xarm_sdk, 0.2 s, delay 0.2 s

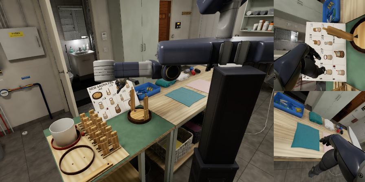R 500 -199 1233, 0 0 -100, 95 30 0, 96, tips 15 -12 123, 21 106 124, 4 106 125, -13 107 122, -28 104 102. L 379 516 1148, 5 48 -88, -99 13 1, 14, tips 15 -27 124, 15 -68 126, 7 -43 74, -10 -40 66, -22 -39 60. Base. Camera -623 328 1645, 89 5 -45, 3 -100 -4
right.set_servo_cartesian([500.1, -199.4, 1232.7, -179.9, 0.2, 107.4])
right.set_gripper_position(850)
right.move_thumb(15.0, -12.0, 123.1)
right.move_index(21.1, 105.7, 124.2)
right.move_middle(4.0, 106.3, 125.3)
right.move_ring(-12.5, 106.7, 121.6)
right.move_little(-28.1, 104.4, 102.2)
left.set_servo_cartesian([378.8, 516.0, 1147.8, 179.3, 28.6, -97.9])
left.set_gripper_position(123)
left.move_thumb(15.0, -26.6, 124.3)
left.move_index(14.7, -67.9, 125.7)
left.move_middle(6.6, -43.2, 73.9)
left.move_ring(-10.2, -39.9, 66.4)
left.move_little(-21.5, -38.8, 59.6)
base.move(0.0, 0.0, 0.0)

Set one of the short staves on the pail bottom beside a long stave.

right.set_servo_cartesian([500.2, -199.1, 1232.4, -179.9, 0.2, 107.4])
left.set_servo_cartesian([359.9, 518.7, 1148.0, 180.0, 32.7, -80.6])
left.set_gripper_position(125)
left.move_thumb(15.0, -26.7, 124.3)
left.move_middle(6.6, -43.3, 74.2)
left.move_ring(-10.2, -39.8, 66.4)
left.move_little(-20.9, -38.9, 59.1)
base.move(0.1, -0.1, 0.0)
